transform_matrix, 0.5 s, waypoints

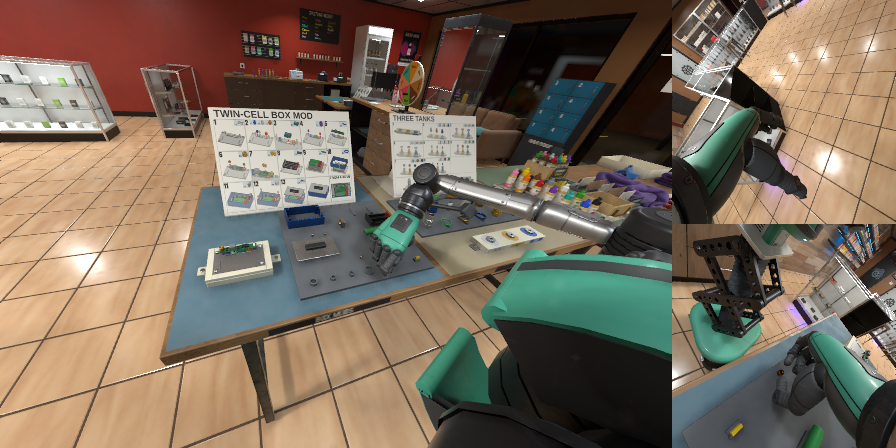R 305 -417 14, -1 5 -100, -17 98 5, 9, tips 17 29 107, 18 64 108, 6 44 74, -10 40 66, -21 39 60. L 477 359 298, 0 0 -100, -85 -53 0, 96, tips 15 12 123, 21 -106 124, 4 -106 125, -13 -107 122, -28 -104 102. Base. Head -40 30. Camera 131 -59 398, 58 -56 -59, -64 -76 9
right matrix: -0.985 -0.172 -0.011 0.305 -0.172 0.984 0.046 -0.417 0.003 0.047 -0.999 0.014; gripper: 0.009; thumb: 0.017 0.029 0.107; index: 0.018 0.064 0.108; middle: 0.006 0.044 0.074; ring: -0.010 0.040 0.066; little: -0.021 0.039 0.060
left matrix: 0.531 -0.848 0.002 0.477 -0.848 -0.531 0.000 0.359 0.001 -0.001 -1.000 0.298; gripper: 0.096; thumb: 0.015 0.012 0.123; index: 0.021 -0.106 0.124; middle: 0.004 -0.106 0.125; ring: -0.013 -0.107 0.122; little: -0.028 -0.104 0.102
base: 0.000 0.000 0.000
head: -0.704 0.522

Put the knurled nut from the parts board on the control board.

right matrix: -0.985 -0.172 -0.010 0.305 -0.172 0.984 0.046 -0.417 0.002 0.047 -0.999 0.003; gripper: 0.005; thumb: 0.018 0.031 0.106; index: 0.018 0.062 0.107; ring: -0.010 0.041 0.065
